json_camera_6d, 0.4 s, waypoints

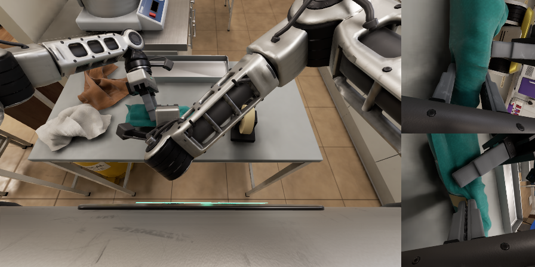R -86 -40 459, -17 -37 92, 0 -93 -37, 1. L -131 -49 486, 31 95 11, 2 11 -99, 33. Base. Head 0 62. Camera 1251, 0 -47 -88
{"right": {"position": [-0.086, -0.040, 0.459], "rotation": [-0.985, 0.062, -0.158, 0.001, -0.929, -0.371], "gripper": 0.001}, "left": {"position": [-0.131, -0.049, 0.486], "rotation": [0.952, -0.306, -0.017, 0.017, 0.110, -0.994], "gripper": 0.033}, "base": [0.000, 0.000, 0.000], "head": [0.002, 1.083]}

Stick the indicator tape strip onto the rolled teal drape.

{"right": {"position": [-0.086, -0.041, 0.459], "rotation": [-0.984, 0.060, -0.166, 0.007, -0.926, -0.379], "gripper": 0.018}, "left": {"position": [-0.131, -0.049, 0.485], "rotation": [0.952, -0.306, -0.019, 0.015, 0.109, -0.994], "gripper": 0.031}, "base": [0.000, 0.000, 0.000], "head": [0.005, 1.081]}
